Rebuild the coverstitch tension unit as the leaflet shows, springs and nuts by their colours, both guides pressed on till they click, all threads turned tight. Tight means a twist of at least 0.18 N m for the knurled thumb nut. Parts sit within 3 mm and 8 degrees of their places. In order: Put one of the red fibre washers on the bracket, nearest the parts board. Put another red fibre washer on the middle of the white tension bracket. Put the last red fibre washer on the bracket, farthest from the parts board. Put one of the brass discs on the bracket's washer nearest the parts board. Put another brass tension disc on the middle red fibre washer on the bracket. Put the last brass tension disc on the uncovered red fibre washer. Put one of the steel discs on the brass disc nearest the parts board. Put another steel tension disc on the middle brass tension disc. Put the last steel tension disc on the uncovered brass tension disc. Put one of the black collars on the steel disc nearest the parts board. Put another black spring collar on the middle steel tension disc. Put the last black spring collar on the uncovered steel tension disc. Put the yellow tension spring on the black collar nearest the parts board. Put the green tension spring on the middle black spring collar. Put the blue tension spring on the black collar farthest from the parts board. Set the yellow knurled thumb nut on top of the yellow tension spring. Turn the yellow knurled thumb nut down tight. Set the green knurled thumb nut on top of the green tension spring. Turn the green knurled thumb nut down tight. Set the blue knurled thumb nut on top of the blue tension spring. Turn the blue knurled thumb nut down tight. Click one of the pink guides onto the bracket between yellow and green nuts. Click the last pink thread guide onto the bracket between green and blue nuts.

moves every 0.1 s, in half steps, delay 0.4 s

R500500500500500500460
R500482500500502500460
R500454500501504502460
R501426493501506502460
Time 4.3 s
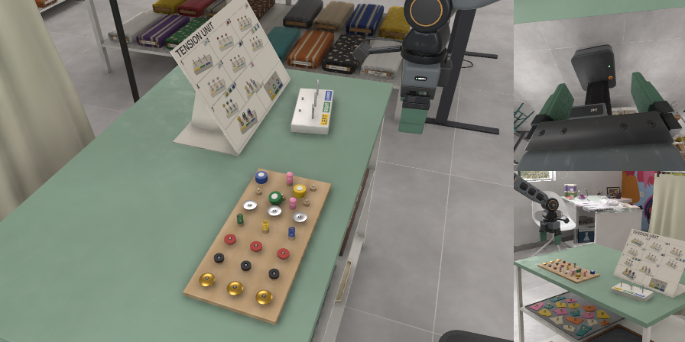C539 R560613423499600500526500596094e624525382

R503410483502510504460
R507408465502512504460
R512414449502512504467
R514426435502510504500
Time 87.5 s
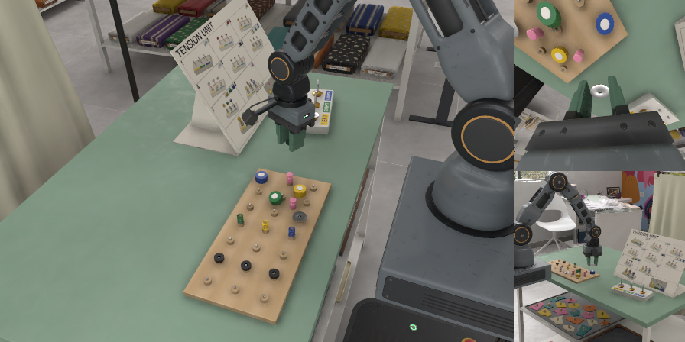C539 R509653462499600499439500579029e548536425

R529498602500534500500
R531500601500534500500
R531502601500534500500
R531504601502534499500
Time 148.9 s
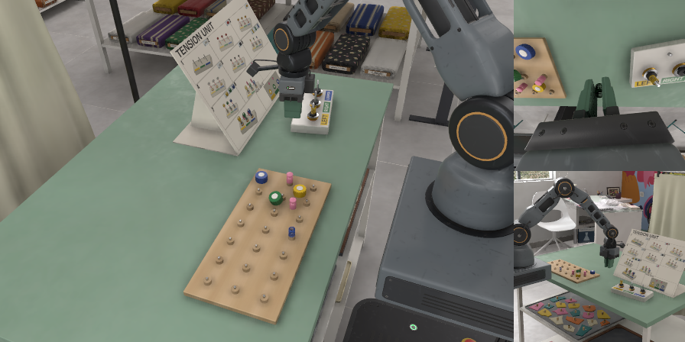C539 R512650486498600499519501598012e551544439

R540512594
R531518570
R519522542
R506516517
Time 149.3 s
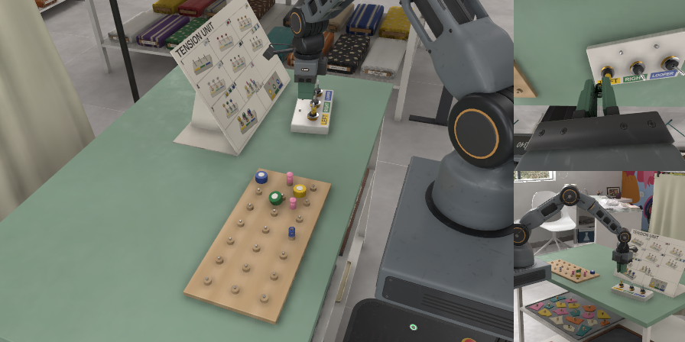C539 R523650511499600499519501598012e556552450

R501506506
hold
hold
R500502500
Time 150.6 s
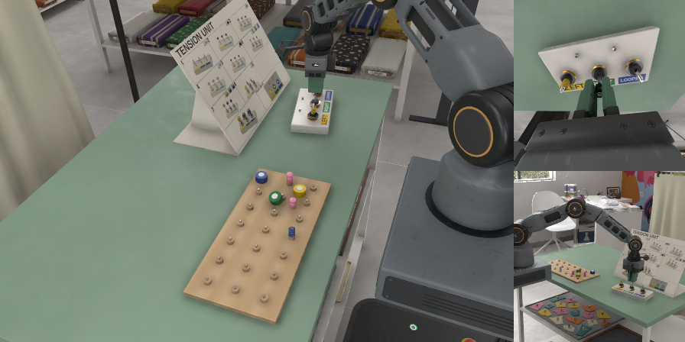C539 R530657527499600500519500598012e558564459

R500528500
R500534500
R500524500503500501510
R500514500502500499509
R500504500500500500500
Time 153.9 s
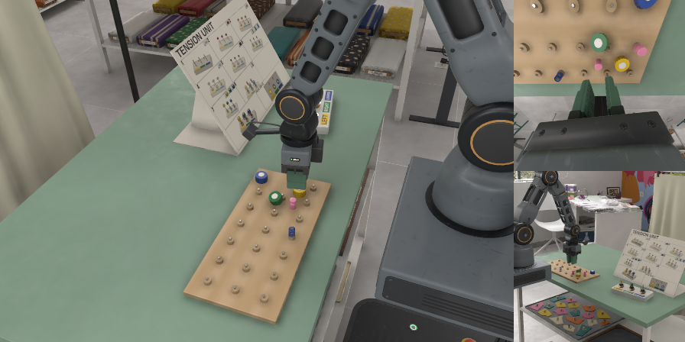C539 R510655425499600500520500598021e548531409

R495520489
hold
hold
R500500500
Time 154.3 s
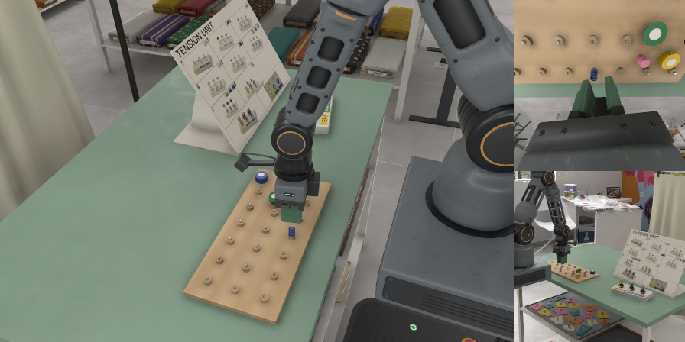C539 R507660408499600500519500598021e542533401

R500502500
R502512499
R503522501
R500528500
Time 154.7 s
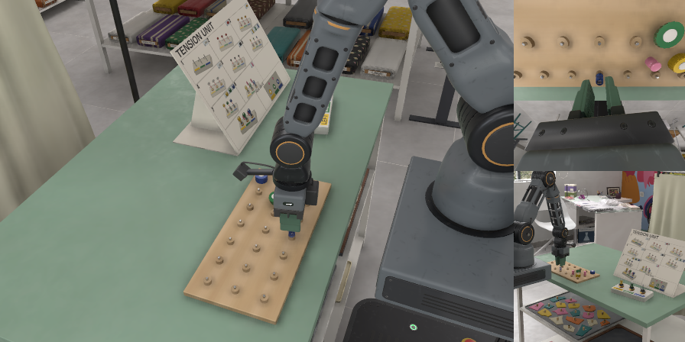C539 R506663406499600500519500598021e539534401

R500526500
R500522500500498500500
R500514500
R500506500
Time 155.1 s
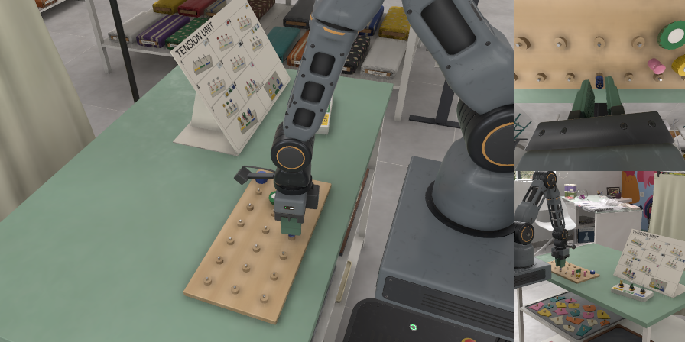C539 R506666406499600500520500598021e537536401

hold
R500500500500500500488
hold
hold
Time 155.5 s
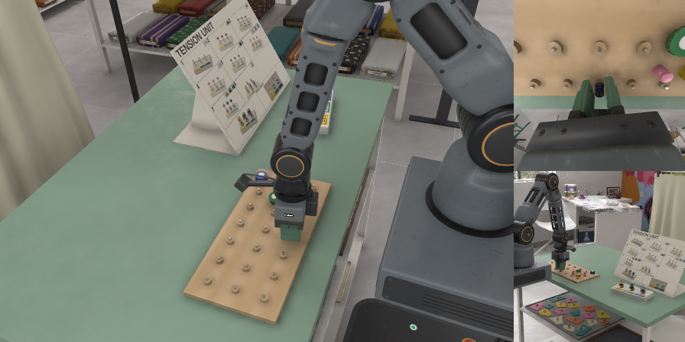C539 R506670406499600500519500598021e533539402

hold
hold
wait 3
R501496502
R502478504
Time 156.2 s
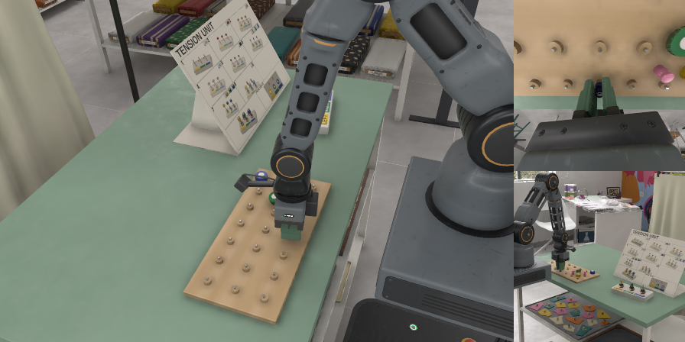C539 R506670406499600500519500598012e533539402

R503458514
R508446543
R514448573
R518458594
R520470602
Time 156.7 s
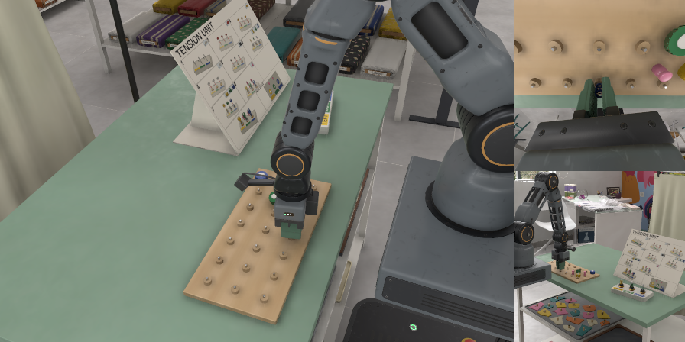C539 R506668407499600500519500598012e535538402

R521478604
R520480606
R521484608
R521488608
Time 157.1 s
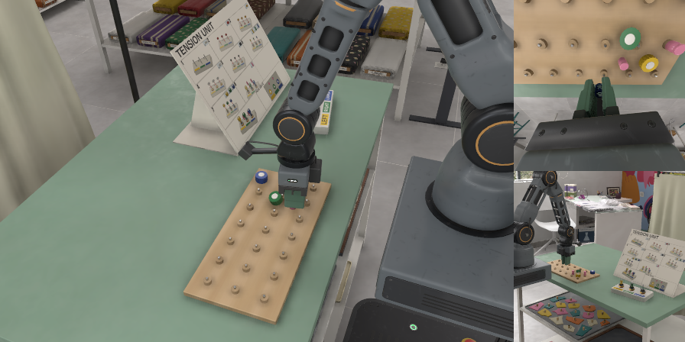C539 R509658420499600499519501598012e545532407

R521490608
R521490608
R522492610
R522494610
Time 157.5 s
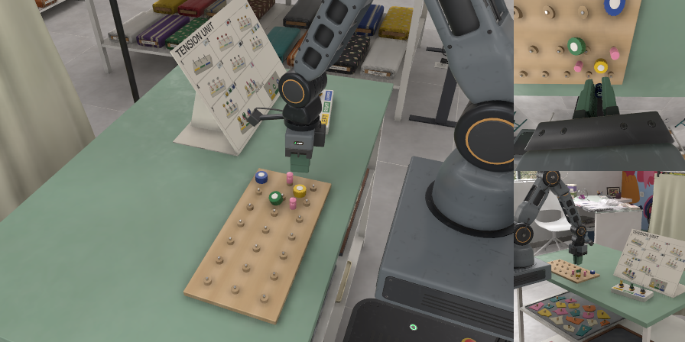C539 R513653439499600499519501598012e551531417

R522496610
R520498611
R520498611
R520500611
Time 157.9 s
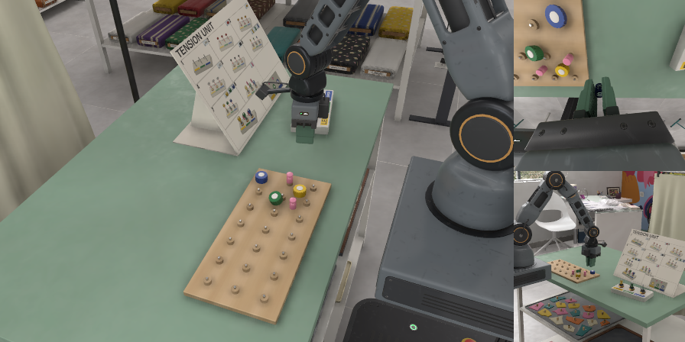C539 R518651464499600499519501598012e554534426

R521500608
R521502608
R521502608
R522502610
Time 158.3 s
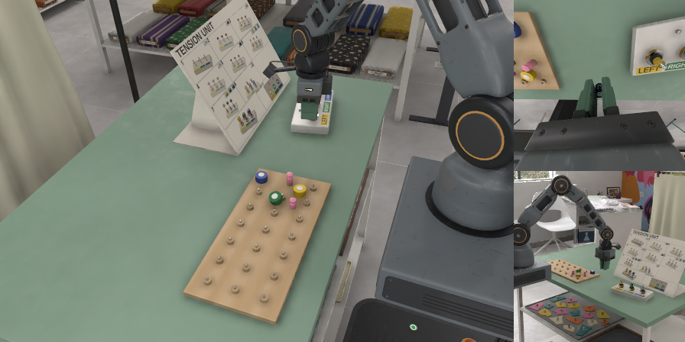C539 R522650487499600499519501598012e556540437

R522504610503502501500
R521508608
R519510605
R517514597
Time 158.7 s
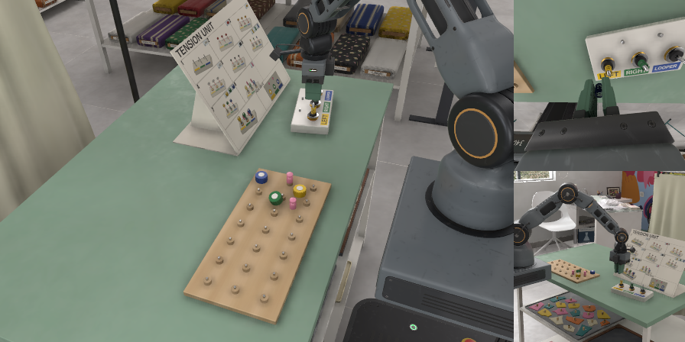C539 R526650507499600500518501598012e557550449

R513518570
R507522541
R502514517
hold
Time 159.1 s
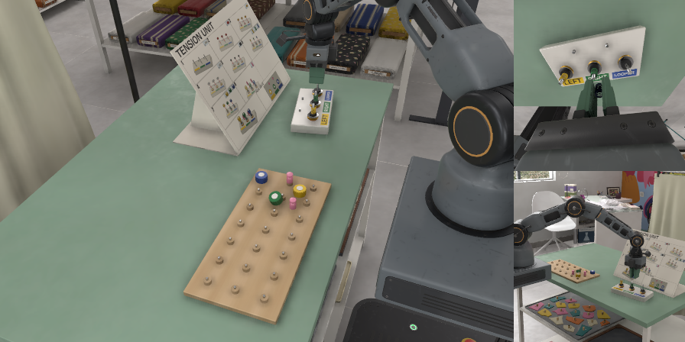C539 R531651532498600500519500598012e559566460

hold
hold
hold
hold
